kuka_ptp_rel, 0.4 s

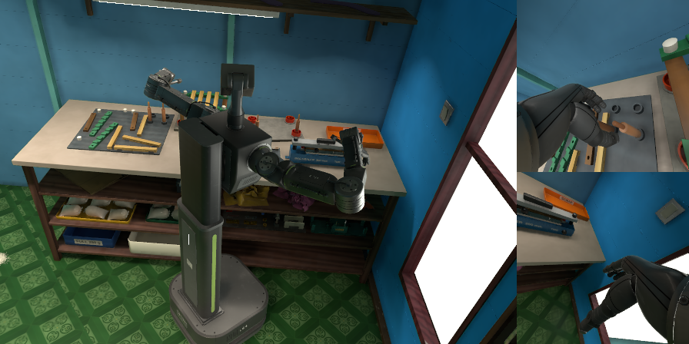R joints 136 79 -119 128 78 -73 50, 451 -300 276, 0 0 -100, 100 0 0, 81, tips 13 -10 103, 18 89 104, 3 90 105, -11 90 102, -24 88 86. L joints 64 117 -86 71 77 -50 56, 157 824 167, 0 0 -100, -2 -100 0, 47, tips 13 -10 105, 18 -69 105, 3 -69 105, -11 -69 102, -23 -71 92. Torso joints 696. Base. Camera -743 -1029 1184, 54 60 -59, 78 -62 8

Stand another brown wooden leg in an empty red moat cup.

L: PTP_REL {A1 0.04, A2 -0.19, A3 -0.27, A4 -0.40, A5 0.18, A6 0.27, A7 -0.19}
L: GRIP(46.8)
